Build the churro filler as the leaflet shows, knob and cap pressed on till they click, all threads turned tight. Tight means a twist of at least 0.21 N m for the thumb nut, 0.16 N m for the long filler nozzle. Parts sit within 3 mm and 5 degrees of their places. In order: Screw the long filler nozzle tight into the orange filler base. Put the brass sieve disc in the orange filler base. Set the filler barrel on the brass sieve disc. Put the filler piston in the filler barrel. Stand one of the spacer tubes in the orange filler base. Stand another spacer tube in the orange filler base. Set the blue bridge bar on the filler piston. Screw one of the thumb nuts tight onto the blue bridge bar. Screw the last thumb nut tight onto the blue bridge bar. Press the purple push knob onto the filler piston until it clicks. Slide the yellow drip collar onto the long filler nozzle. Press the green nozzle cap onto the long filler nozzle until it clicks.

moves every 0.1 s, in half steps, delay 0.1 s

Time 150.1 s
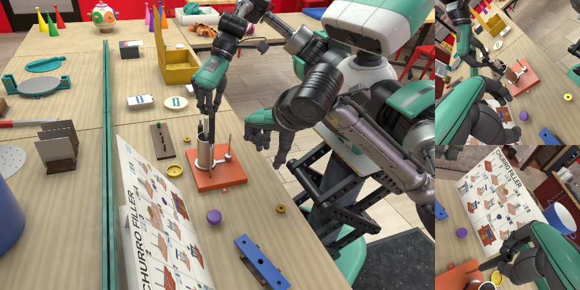C539 R499602415500600500442500418009t515534624i523560625m506558625r490543556l478542551e538557519 L530595360501600500534500406045t515483624i523423625m506423625r490460566l479461559e607591323

R504512502
R503508501
hold
hold
R505500501
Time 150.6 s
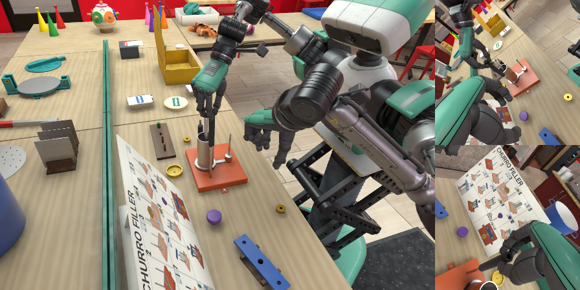C539 R499604415500600500442500418009t515534624i523560625m506558625r490543556l478542551e537558519 L530595360501600500534500406045t515483624i523423625m506423625r490460566l479461559e607591323

R505502501
R506508503498500501500
R506518506497500502500
R506530506497500502500
R505538504
R505546501e485518486
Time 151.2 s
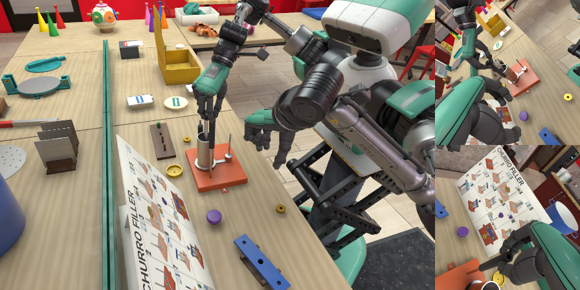C539 R499608415499600498442498418009t515534624i523560625m506558625r490543556l478542551e537559521 L530595360501600500534500406045t515483624i523423625m506423625r490460566l479461559e607591323

R504550500e485516481
R504560500
R503572501
R504580502t498509497i500495498m500495498
R504578502e477532476
